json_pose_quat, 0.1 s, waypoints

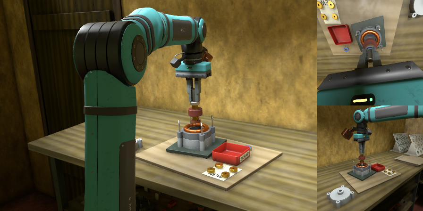R 720 138 192, 0 0 -100, -1 100 0, 13. Camera -375 -445 509, 80 54 -26, 54 -84 -7
{"arm": {"position": [0.720, 0.138, 0.192], "rotation": [0.000, -0.007, 1.000, 0.000], "gripper": 0.013}}

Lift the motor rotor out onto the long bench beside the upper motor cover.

{"arm": {"position": [0.720, 0.138, 0.194], "rotation": [-0.001, -0.004, 1.000, 0.000], "gripper": 0.000}}
